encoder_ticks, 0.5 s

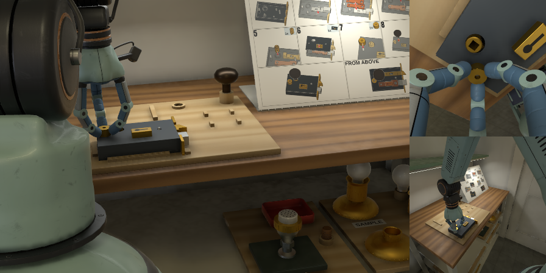R joints -8 26 115 -3 31 164, 418 58 58, -1 -1 -100, -90 -45 1, 18, tips 0 -17 147, 14 9 146, -14 8 147. Torso joints 274. Base. Camera -511 -247 424, 92 12 -38, 12 -99 -3
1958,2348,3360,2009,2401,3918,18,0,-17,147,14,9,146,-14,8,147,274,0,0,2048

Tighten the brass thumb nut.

1957,2340,3367,2007,2391,3218,24,0,-20,146,17,10,146,-17,10,146,274,0,0,2048
